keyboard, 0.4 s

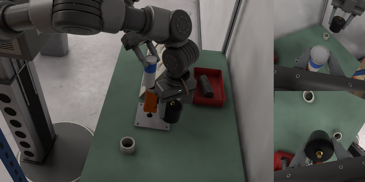R 123 631 570, 0 100 0, -91 0 -41, 59. L 64 594 765, 49 57 -66, -80 0 -60, 42. Base. Camera 1704, 2 70 72, 100 -2 0

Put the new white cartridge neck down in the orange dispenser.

R> x10 L> d11 f3 w20 q1 x10
